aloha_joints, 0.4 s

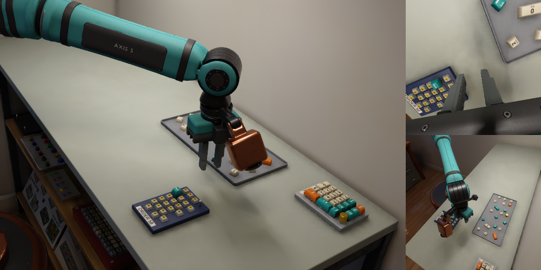R joints 38 10 90 0 79 58, 614 -432 74, 0 0 -100, 100 -10 0, 26. Camera 138 -1164 658, 45 73 -51, 87 -48 8
[0.662, 0.182, 1.573, -0.003, 1.383, 1.009, 0.24]

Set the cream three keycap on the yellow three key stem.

[0.562, 0.323, 1.396, -0.004, 1.419, 1.351, 0.24]
